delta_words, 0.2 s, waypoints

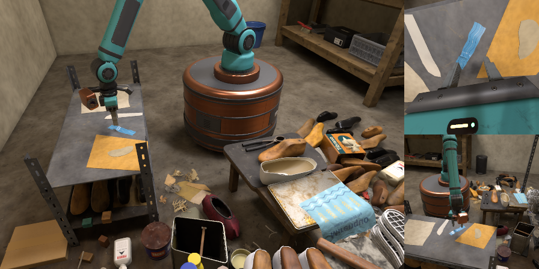R -378 619 957, 0 100 -1, 30 -1 -95, 53. Camera 777, 0 59 81, 100 0 0

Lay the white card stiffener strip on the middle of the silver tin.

R left 31 down 20 away 111 cw 5
